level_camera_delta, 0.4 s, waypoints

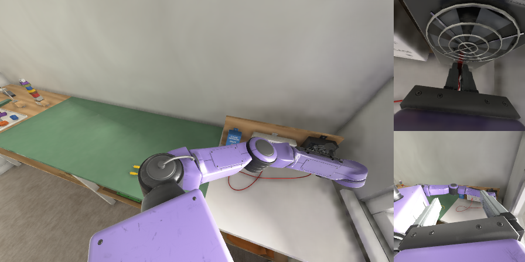R 329 175 -175, -16 7 98, 98 -7 16, 94. L 558 574 364, 21 74 64, 95 0 -31, 12. Base. Head 66 44. Camera 653, 0 69 72, 100 0 0

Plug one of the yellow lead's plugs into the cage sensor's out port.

R500500499 L500500500499500500516 B500500500
